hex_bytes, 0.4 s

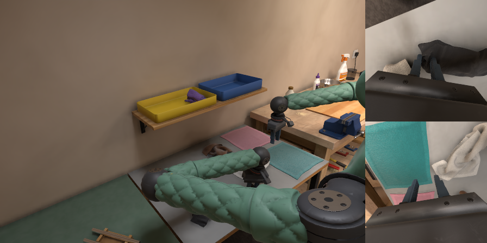R 466 694 1145, 0 100 0, -76 0 -65, 40. L 285 841 911, -13 99 0, -99 -13 -6, 22. Camera 856, -3 43 90, 100 6 0

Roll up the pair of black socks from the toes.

800800800800800800A117FD843813842803801E34
